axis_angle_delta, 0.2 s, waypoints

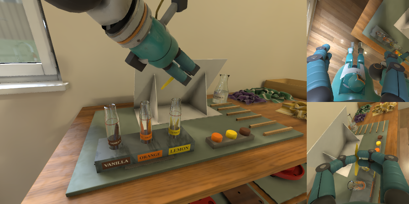R 332 -318 258, 5 -88 -47, -93 13 -35, 1, tips 0 -12 129, 12 7 130, -12 7 130. L 439 -22 428, 1 0 -100, 0 -100 0, 126, tips 0 75 145, 12 -74 147, -12 -74 147. Base. Head -46 21. Camera 173 -67 294, 65 -67 -36, -72 -70 0

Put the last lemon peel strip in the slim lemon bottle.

right position: 0.8 -1.5 -0.3; rotation: -0.58 0.71 0.40 9.3; gripper: 0.1; thumb: 0.0 0.2 -0.2; index: 0.0 -0.1 -0.2; middle: 0.0 -0.3 -0.2
left position: 0.0 0.0 0.0
base: 0.0 0.0 0.0
head: 0.1 -0.1
